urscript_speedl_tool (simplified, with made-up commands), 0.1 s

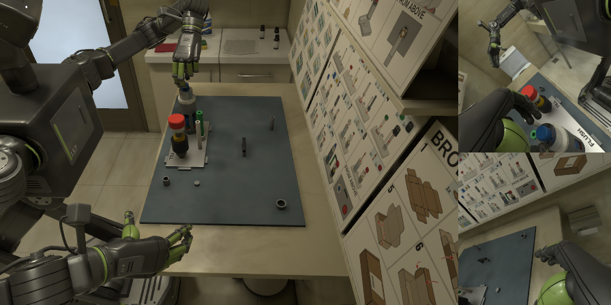R -141 493 341, 1 45 89, 96 24 -13, 96, tips 15 -12 123, 21 106 124, 4 106 125, -13 107 122, -28 104 102. L -142 454 846, -2 100 -2, 21 2 98, 35, tips 15 -21 124, 24 -71 125, 6 -71 125, -10 -42 59, -22 -40 53. Base. Camera 674, 0 67 74, 100 0 0

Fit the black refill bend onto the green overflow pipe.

right: speedl(in_tool([0.000, 0.000, 0.000, 0.00, 0.00, 0.00]), a=5)
right: rq_move(0)
right: set_thumb([0.000, 0.000, 0.000])
right: set_index([0.000, 0.000, 0.000])
right: set_middle([0.000, 0.000, 0.000])
right: set_ring([0.000, 0.000, 0.000])
right: set_little([0.000, 0.000, 0.000])
left: speedl(in_tool([0.001, -0.002, -0.044, 0.00, 0.00, 0.00]), a=5)
left: rq_move(162)
left: set_thumb([0.000, -0.009, 0.000])
left: set_index([0.000, 0.000, 0.000])
left: set_middle([0.000, 0.000, 0.000])
left: set_ring([0.001, -0.010, 0.003])
left: set_little([0.004, 0.013, 0.008])
set_base([0.000, 0.000, 0.00])
